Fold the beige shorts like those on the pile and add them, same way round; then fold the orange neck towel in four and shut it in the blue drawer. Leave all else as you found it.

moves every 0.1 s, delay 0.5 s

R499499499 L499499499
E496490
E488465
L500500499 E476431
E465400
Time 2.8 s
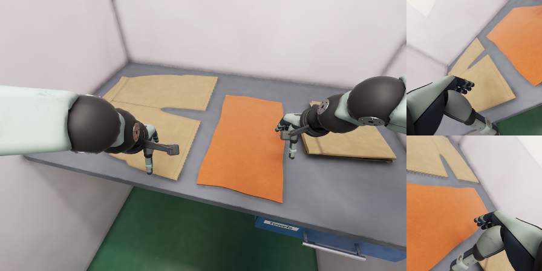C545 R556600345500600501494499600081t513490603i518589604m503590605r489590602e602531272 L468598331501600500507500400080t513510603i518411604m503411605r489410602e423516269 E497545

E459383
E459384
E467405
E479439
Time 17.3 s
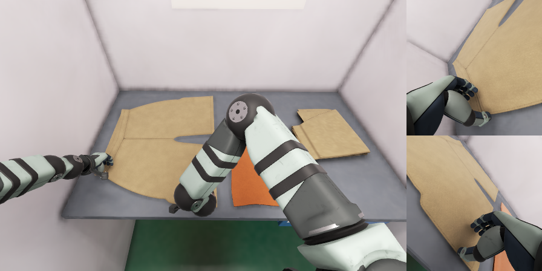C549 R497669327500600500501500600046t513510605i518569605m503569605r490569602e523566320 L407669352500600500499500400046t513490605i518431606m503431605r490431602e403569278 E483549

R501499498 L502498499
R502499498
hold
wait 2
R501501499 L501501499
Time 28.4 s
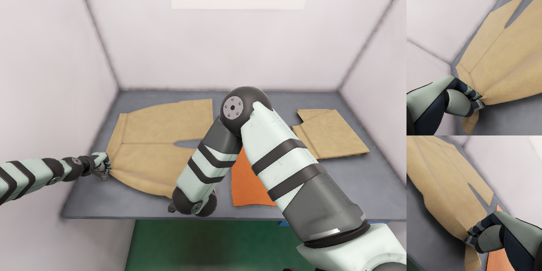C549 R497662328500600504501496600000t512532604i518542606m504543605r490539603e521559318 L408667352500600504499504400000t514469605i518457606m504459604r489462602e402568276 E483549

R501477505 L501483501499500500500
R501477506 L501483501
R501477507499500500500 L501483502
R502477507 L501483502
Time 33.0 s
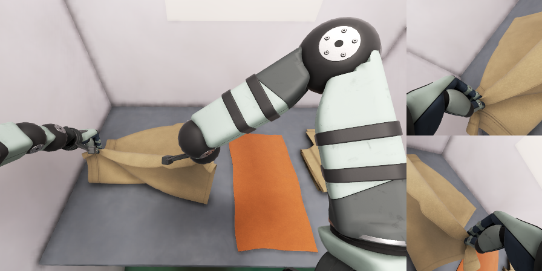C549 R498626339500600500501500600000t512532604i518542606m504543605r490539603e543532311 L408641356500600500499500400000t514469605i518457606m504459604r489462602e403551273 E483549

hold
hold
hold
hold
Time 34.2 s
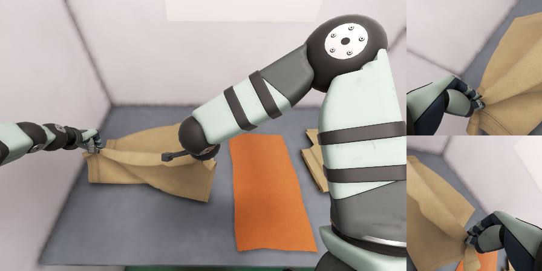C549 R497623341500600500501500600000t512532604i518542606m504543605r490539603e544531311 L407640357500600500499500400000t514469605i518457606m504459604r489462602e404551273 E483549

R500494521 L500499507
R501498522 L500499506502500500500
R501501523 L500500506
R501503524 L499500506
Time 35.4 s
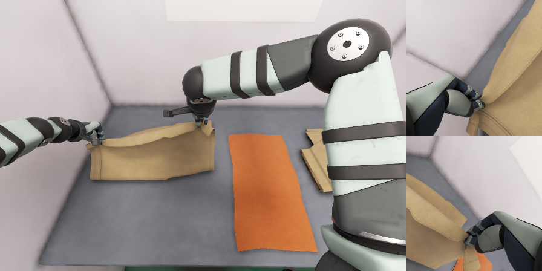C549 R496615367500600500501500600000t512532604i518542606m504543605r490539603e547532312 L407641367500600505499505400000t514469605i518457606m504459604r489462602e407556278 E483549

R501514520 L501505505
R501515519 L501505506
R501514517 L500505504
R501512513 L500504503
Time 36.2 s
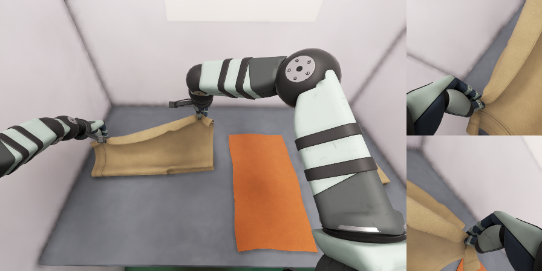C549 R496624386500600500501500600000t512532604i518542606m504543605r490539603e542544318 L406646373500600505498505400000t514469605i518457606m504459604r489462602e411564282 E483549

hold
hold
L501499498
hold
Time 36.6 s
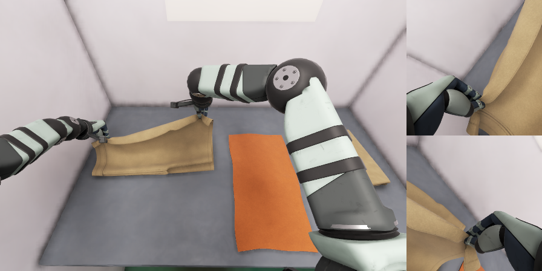C549 R496628390500600500501500600000t512532604i518542606m504543605r490539603e539549320 L406647374500600505499505400000t514469605i518457606m504459604r489462602e412566283 E483549

hold
hold
hold
hold
hold
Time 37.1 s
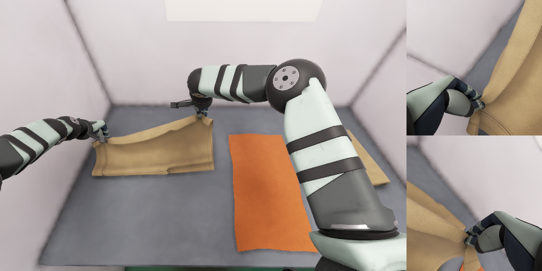C549 R496628390500600500501500600000t512532604i518542606m504543605r490539603e539549320 L406647374500600505499505400000t514469605i518457606m504459604r489462602e412567283 E483549

hold
R500499497 L500499497 B501499500
R500499496 L499499495 B502498500
R499499495 L499499494 B504497500
R499499494 L499499494 B505497500
R498499492 L498499493 B506496500
R498500491 L497499491 B506495500
R498499489 L497498489 B507494500
R498499489 L498498488 B508494500
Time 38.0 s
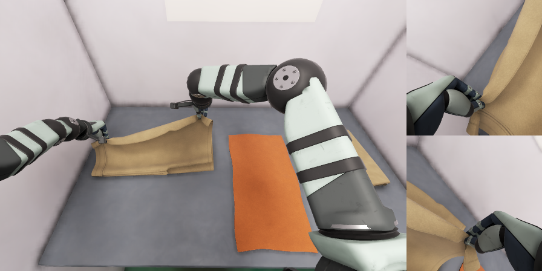C549 R496628390500600500501500600000t512532604i518542606m504543605r490539603e539549320 L406647373500600505499505400000t514469605i518457606m504459604r489462602e412566283 E483549

R498499488 L497498487 B510493500
R496499487 L496500487 B510492500
R496499487 L495500487 B511492500
R496499485 L496499485 B512492500
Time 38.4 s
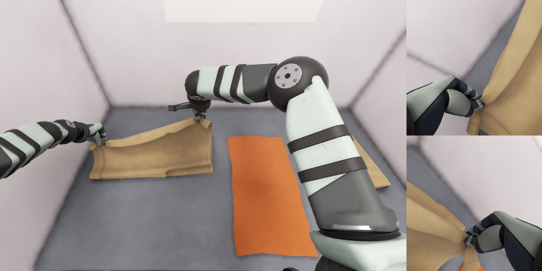C549 R495628387500600500501500600000t512532604i518542606m504543605r490539603e539548319 L405647370500600505499505400000t514469605i518457606m504459604r489462602e410564281 E483549

R496499484 L496498484 B513491500
R495499484 L494499484 B513490500
R495499484 L495499483 B513490500
R496499483 L495498483 B513490500
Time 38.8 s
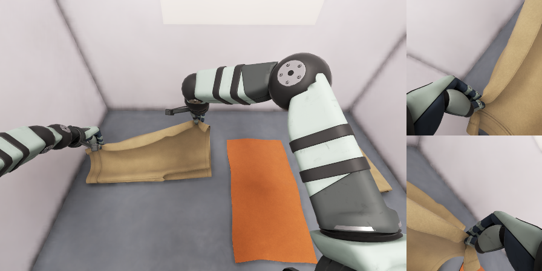C549 R493628382500600500501500600000t512532604i518542606m504543605r490539603e539546318 L403647366500600505499505400000t514469605i518457606m504459604r489462602e406561278 E483549

R495499483 L495498483 B513489500
R495499483 L494499483 B514489500
R495499483 L494499483 B514490500
R495500483 L495499483 B514490500
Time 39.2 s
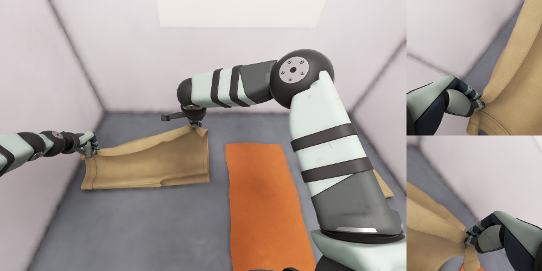C549 R491628376500600500501500600000t512532604i518542606m504543605r490539603e539544317 L401647359500600505499505400000t514469605i518457606m504459604r489462602e402558274 E483549

R495499483 L494499483e490500489 B514489500
R495498483 L495499483 B514489500
R496499483 L496499483 B513490500
R496500484 L496499484 B513491500
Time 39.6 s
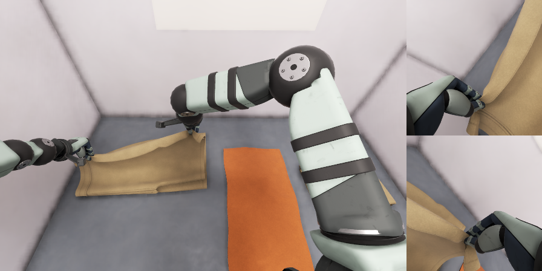C549 R488628369500600500501500600000t512532604i518542606m504543605r490539603e538543317 L398647353500600505499505400000t514469605i518457606m504459604r489462602e398556269 E483549

R496499485 L495499484 B512491500
R495499485 L495499485 B512491500
R496499486 L496500486 B511491501
R497499487 L497498487 B511492501
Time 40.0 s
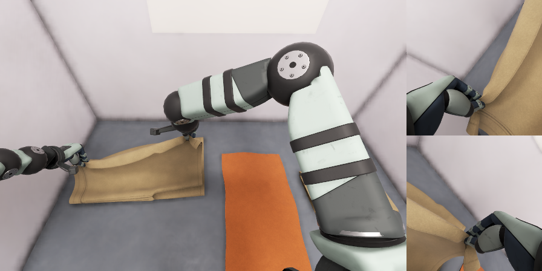C549 R486628362500600500501500600000t512532604i518542606m504543605r490539603e536541315 L396647346500600505499505400000t514469605i518457606m504459604r489462602e394554264 E483549

R498499488e497502500 L497498488 B510493500
R498499489 L497499489 B509493499
R498499490 L497499490 B508494500
R498499491 L498499491 B507495500
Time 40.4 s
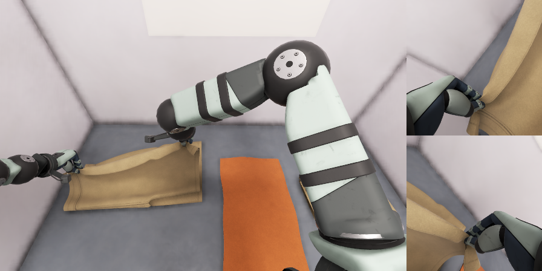C549 R484628357500600500501500600000t512532604i518542605m504543605r490539603e534540315 L394647340500600505499505400000t514469604i518457606m504459604r489462602e391553260 E483549

R499499492 L498499492 B506496500
R499499493 L498499493 B505496500
R500499494 L500498494 B504497500
R501499496 L501498496 B502498500
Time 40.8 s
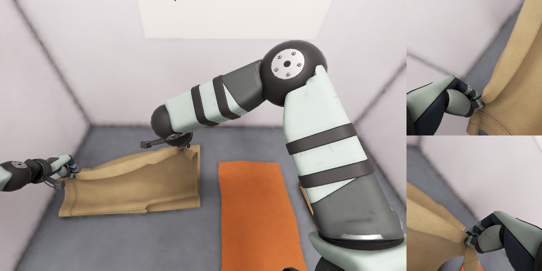C549 R482628352500600500501500600000t512532604i518542605m504543605r490539603e533539314 L392647336500600505499505400000t514469604i518457606m504459604r489462602e389552256 E483549

L501499497 B501499500
R501499498
hold
hold
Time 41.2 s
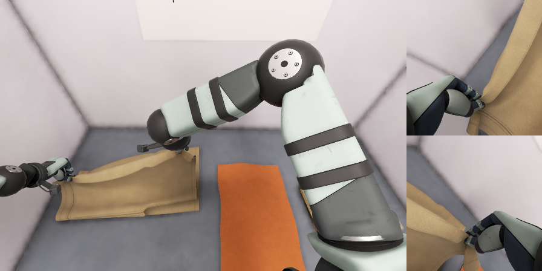C549 R481628349500600500501500600000t512532604i518542605m504543605r490539603e531539314 L391647333500600505499505400000t514468604i518457606m504459604r489462602e388551253 E483549

hold
L501499500500500501500
hold
hold
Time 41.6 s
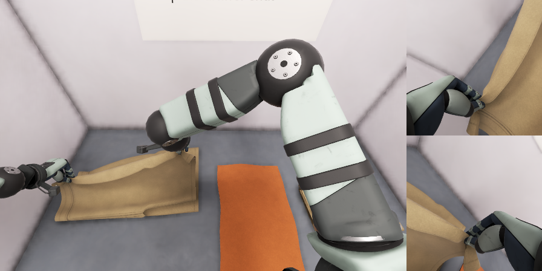C549 R481628348500600500501500600000t512532604i518542605m504543605r490539603e531539314 L391647332500600505499505400000t514468604i518457606m504459604r489462602e387551253 E483549

hold
R501497494 L501498497499500500500
R502494488 L502497495
R502492482499500500500 L502495492498500500500
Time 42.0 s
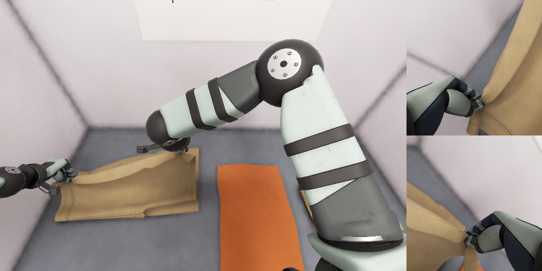C549 R481628349500600500501500600000t512532604i518542605m504543605r490539603e531539314 L391647332500600505499505400000t514468604i518457606m504459604r489462602e387551253 E483549

R502491478498500500500 L502495491496500500500
R502491476498500500500 L502495491495500500500
R503492477498500500500 L502496492495500501500
R502494482498500500500 L502497495496500501500
R502496488498500500500 L502498497496500500500
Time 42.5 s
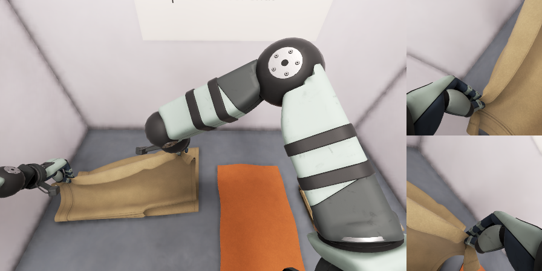C549 R481627346500600500501500600000t512532604i518542605m504543605r490539603e531538313 L391647331500600504499504400000t514468604i518457606m504459604r489462602e388550252 E483549

R501498494498500500500 L501500499496500500500
R501501498497500500500 L501500500497500500500
R502504501497500500500 L502502501497500500500
R502506503497500501500 L502503501
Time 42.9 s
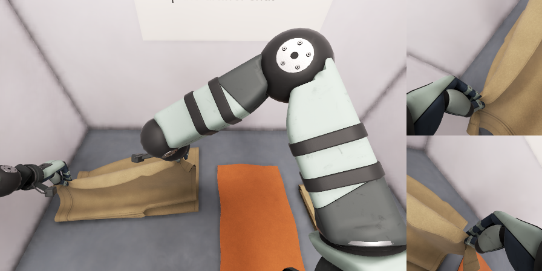C549 R481624337500600497501503600000t512532604i518542606m504543605r490539603e531534311 L391645328500600498499498400000t514468604i518457606m504459604r489462602e388548252 E483549

R502509505497500501500 L502504502498500500500
R502512508497500500500 L501504503497500501500
R501515511497500500500 L501506505497500501500
R501518513497500500500 L501507506497500500500
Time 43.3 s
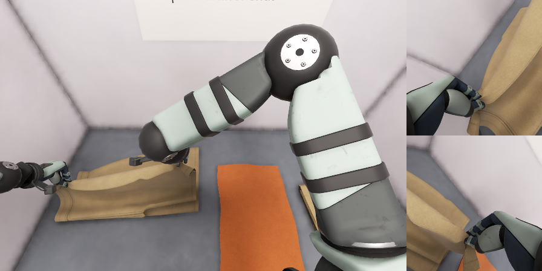C549 R481623334500600494501506600000t512532604i518542606m504543605r490539603e531533310 L391645327500600493499493400000t514468604i518457606m504459604r489462602e390547254 E483549

R502521517497500500500 L501508507498500500500
R502522520497500501500 L501509508498500500500
R502521521498500501500 L501509509498500500500
R502519519498500500500 L501507509498500500500
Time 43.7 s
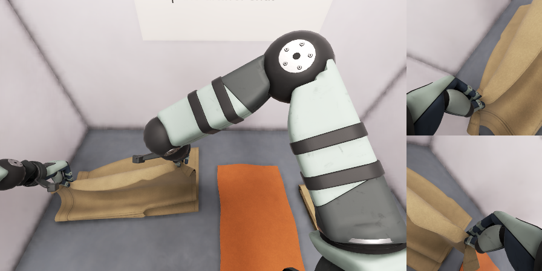C549 R481627336500599489501511599000t512532604i518542606m504543605r490539603e532536312 L391647328500599489499489401000t514468604i518457606m504459604r489462602e391548257 E483549

R501515515 L501505506
R501510510 L501503503
R501505505 L501501501
hold
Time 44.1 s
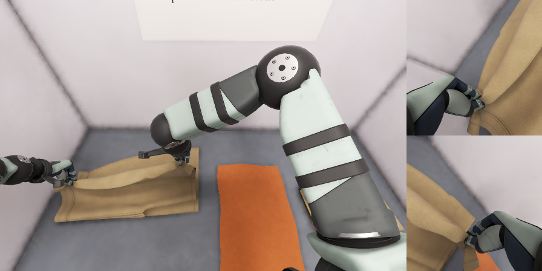C549 R481636343500599485501515599000t512532604i518542606m504543605r490539603e532543316 L391651331500599485499485401000t514468604i518457606m504459604r489462602e393551262 E483549

hold
hold
R502499499
hold
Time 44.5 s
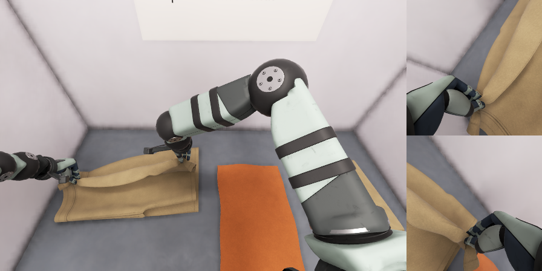C549 R481643350500599483501517599000t512532604i518542606m504543605r490539603e531548318 L391654334500599483499483401000t514468604i518457606m504459604r489462602e395553265 E483549

R501497498 L501498498
R501494495e502501501 L501497496
R501489490 L501495494
R502486486 L501493493
R501482483 L502490491
R501481481501500500500 L501490490
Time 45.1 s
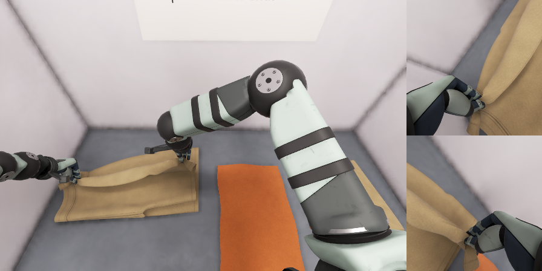C549 R481643351500599483501517599000t512532604i518542606m504543605r490539603e531549318 L391654334500599483499483401000t514468604i518457606m504459604r489462602e395554266 E483549

R501479480 L501489490499500500500
R501479480 L501490489
R501480480501500500500 L502489490
R502480479 L502490490
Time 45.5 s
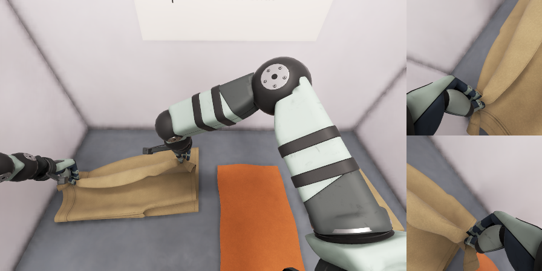C549 R481639347500599483501517599000t512532604i518542606m504543605r490539603e532547318 L391653333500599483499483401000t514468604i518457606m504459604r489462602e394552264 E483549

R501480479 L501489490
R501480479501501500500 L501489490
R501480479e497481485 L501489490
R501480478501500500500e497479483 L501489490
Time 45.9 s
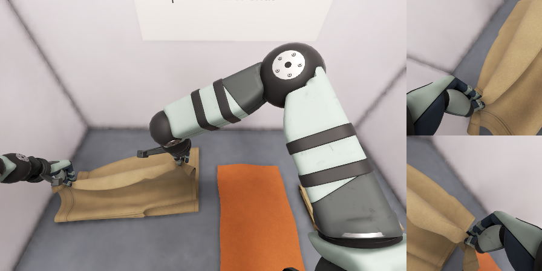C549 R481631340500599484501516599000t512532604i518542606m504543605r490539603e533540315 L391649329500598483499483402000t514468604i518457606m504459604r489462602e393548260 E483549

R502481478501500500500e499482484 L501489490500500501500
R502481478502500500500e499483484 L501489490
R502483480e497481481 L501490491
R501485482501500500500e497483481 L501490492
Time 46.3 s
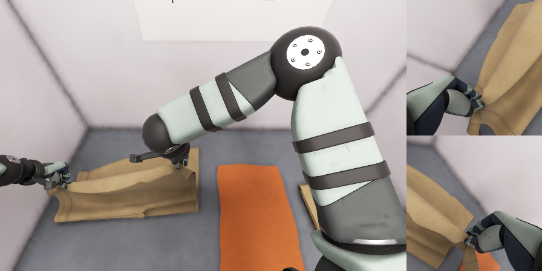C549 R481623331500599486501514599000t512532604i518542606m504543605r490539603e533533311 L391645325500598483499483402000t514468604i518457606m504459604r489462602e392545256 E483549

R501488485501500500500 L500492494
R501491489 L501495496
R502494494 L501496498
hold
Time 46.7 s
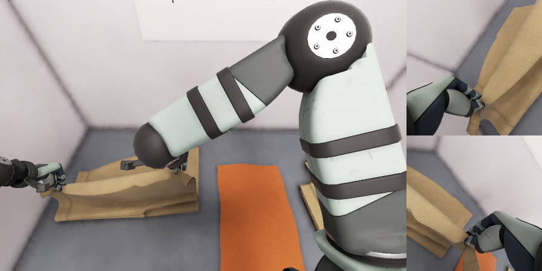C549 R481615323500599488501512599000t512532604i518542606m504543605r490539603e533525304 L391641321500599483499483402000t514468604i518457606m504459604r489462602e392541252 E483549

L501499499
hold
hold
hold
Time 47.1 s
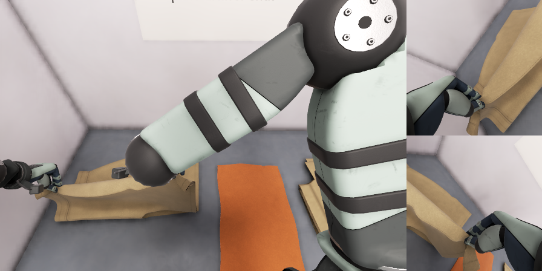C549 R481610317500599489501511599000t512532604i518542606m504543605r490539603e532519298 L391638319500599483499483402000t514468604i518457606m504459604r489462602e391539249 E483549

hold
hold
hold
hold
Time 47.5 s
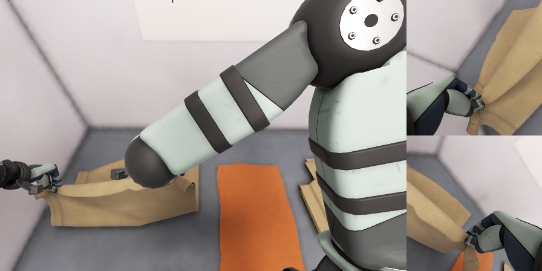C549 R481610316500599489501511599000t512532604i518542606m504543605r490539603e532519297 L391637319500598483499483402000t514468604i518457606m504459604r489462602e391539249 E483549

hold
hold
hold
hold
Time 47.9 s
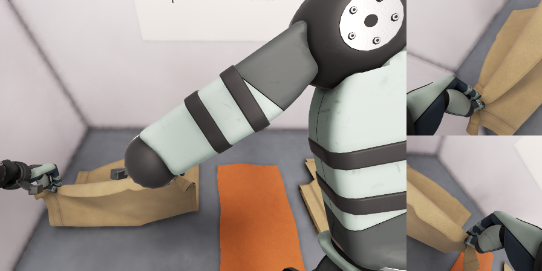C549 R481610316500599489501511599000t512532604i518542606m504543605r490539603e532519297 L391637319500598483499483402000t514468604i518457606m504459604r489462602e391539249 E483549

hold
hold
hold
hold
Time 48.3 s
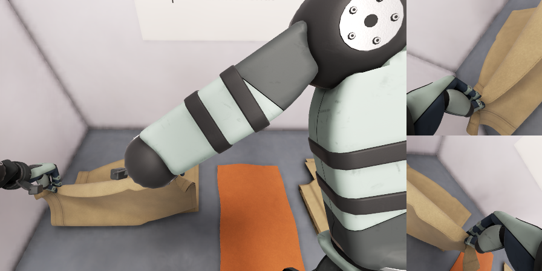C549 R481610316500599489501511599000t512532604i518542606m504543605r490539603e532519297 L391637319500598483499483402000t514468604i518457606m504459604r489462602e391539249 E483549

hold
hold
hold
hold
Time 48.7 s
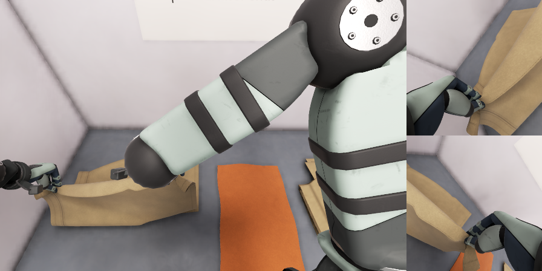C549 R481610316500599489501511599000t512532604i518542606m504543605r490539603e532519297 L391637319500598483499483402000t514468604i518457606m504459604r489462602e391539249 E483549

hold
hold
hold
hold
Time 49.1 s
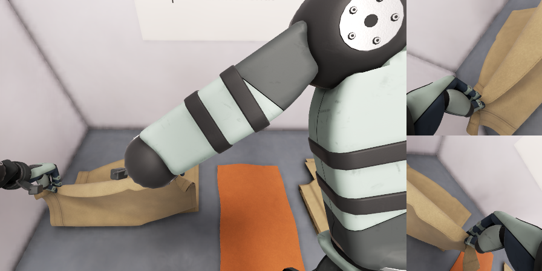C549 R481610316500599489501511599000t512532604i518542606m504543605r490539603e532519297 L391637319500598483499483402000t514468604i518457606m504459604r489462602e391539249 E483549

hold
hold
hold
hold
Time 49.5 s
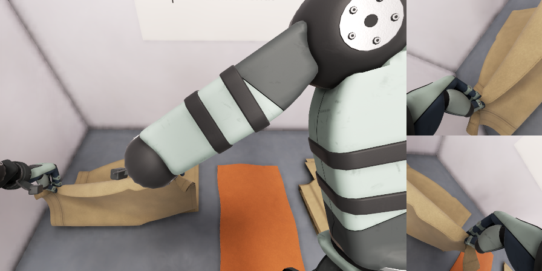C549 R481610316500599489501511599000t512532604i518542606m504543605r490539603e532519297 L391637319500598483499483402000t514468604i518457606m504459604r489462602e391539249 E483549

hold
hold
hold
R502503500 L501500500
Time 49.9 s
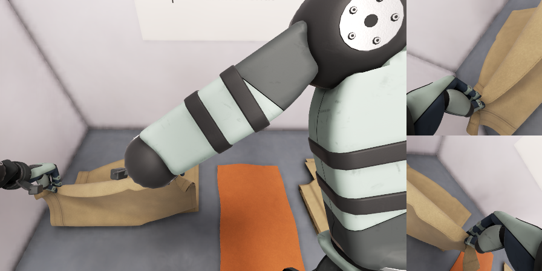C549 R481610316500599489501511599000t512532604i518542606m504543605r490539603e532519297 L391637319500598483499483402000t514468604i518457606m504459604r489462602e391539249 E483549

R502507501 L501502501
R502509503 L501504503
R502509507 L501505504
R503508513 L502505506
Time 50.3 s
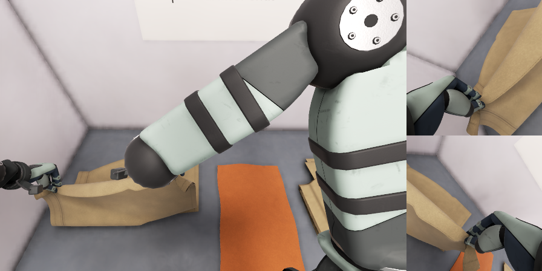C549 R481610316500599489501511599000t512532604i518542606m504543605r490539603e532519297 L391637319500598483499483402000t514468604i518457606m504459604r489462602e391539249 E483549

R503506518499500501500 L502505506
R503506520 L502505507
R503507519499500500500 L502505508
R503508517499500500500 L501504508
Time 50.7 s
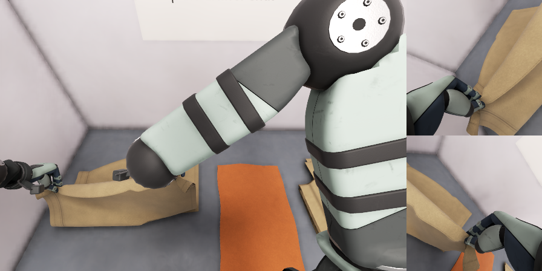C549 R481613317500599489501511599000t512532604i518542606m504543605r490539603e531520298 L391639320500598483499483402000t514468604i518457606m504459604r489462602e391540250 E483549

R502509517499500500500 L501504507
R502511516499500500500 L501504507
R503512515499500500500 L501505507
R503512515499500501500 L501505507
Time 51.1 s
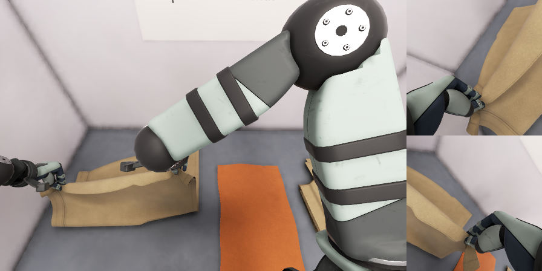C549 R482616324500599488501512599000t512532604i518542606m504543605r490539603e533523302 L391641323500598482499482402000t514468604i518457606m504459604r489462602e392542253 E483549

R502512515499500501500 L502505507
R502513514499500500500 L502505507
R502513514499500500500 L501506507
R502514514499500500500 L501506506
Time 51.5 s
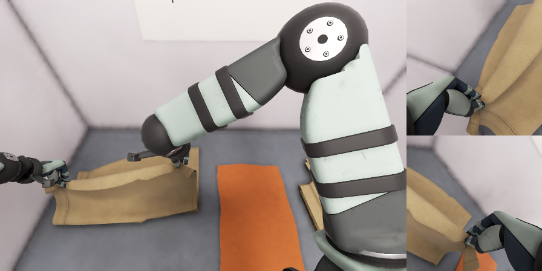C549 R482620331500599486501514599000t512532604i518542606m504543605r490539603e533527305 L391643326500598483499483402000t514468604i518457606m504459604r489462602e393544257 E483549

R502513513 L501506506
R502513511499500500500 L501505505
R502511509 L501504504
R502508506 L501503502
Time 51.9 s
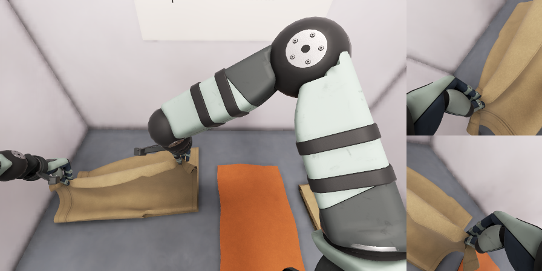C549 R482626338500599485501515599000t512532604i518542606m504543605r490539603e533531309 L391646329499598482499482402000t514468604i518457606m504459604r489462602e394546260 E483549

R502505504 L501501501
L502500500
hold
hold
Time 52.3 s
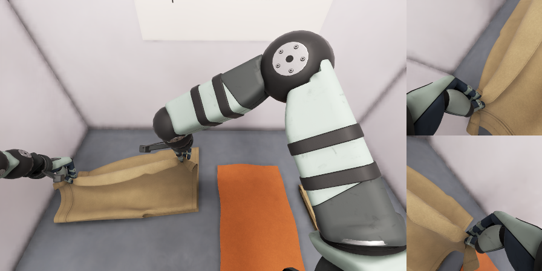C549 R483632344500599483501517599000t512532604i518542606m504543605r490539603e532536312 L391649332500598482499482402000t514468604i518457606m504459604r489462602e395549263 E483549

R501499499 L501499499
hold
hold
hold
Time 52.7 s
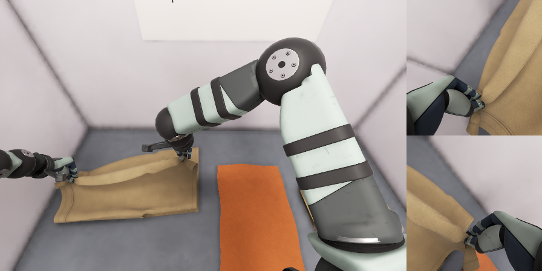C549 R483634346500599483501517599000t512532604i518542606m504543605r490539603e531538313 L391650333499598483499483402000t514468604i518457606m504459604r489462602e395550264 E483549

hold
R502502501499500501500 L501500500
R502504504 L501501502499500500500
R501508508498500500500 L501503504
R501510511498500500500 L501505505498500500500
R501513512498500500500 L501506506498500500500
R501514513498500500500 L501506506498500500500
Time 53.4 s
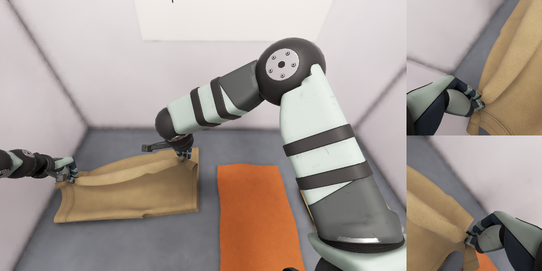C549 R482634346500599483501517599000t512532604i518542606m504543605r490539603e531538313 L391650333499598483499483402000t514468604i518457606m504459604r489462602e395550264 E483549

R501514513497500500500 L501507506498500500500
R501514513497500501500 L501507506497500500500
R501515513497500501500 L501507506497500501500
R502515513 L502507507498500501500
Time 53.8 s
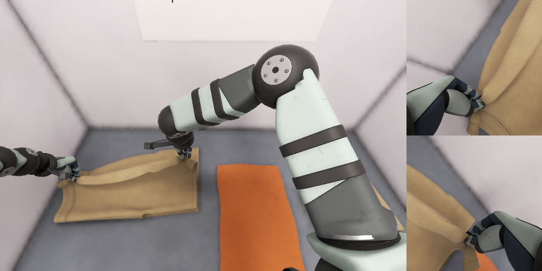C549 R482638350500598480501520598000t512532604i518542606m504543605r490539603e531541315 L391653335500598480499480402000t514468604i518457606m504459604r489462602e396552267 E483549

R501515512498500500500 L501507506498500500500
R501515512497500500500 L501507506498500500500
R501515512497500500500 L501507505497500500500
R501515512497500500500 L502508506497500500500
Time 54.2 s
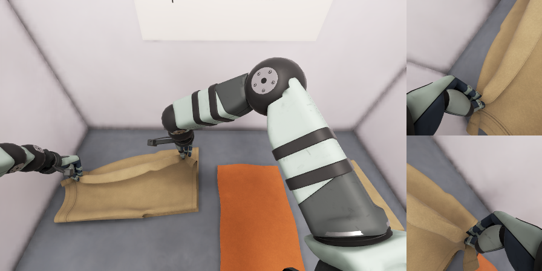C549 R482644355500597476501524597000t512532604i518542606m504543605r490539603e530547317 L391656338500597477499477403000t514468604i518457606m504459604r489462602e399556271 E483549

R501516511 L501507506497500500500
R501516511498501501500 L501507505497500501500
R501515511497500501500 L501507505497500501500
R501515511497500500500 L502508505497500500500
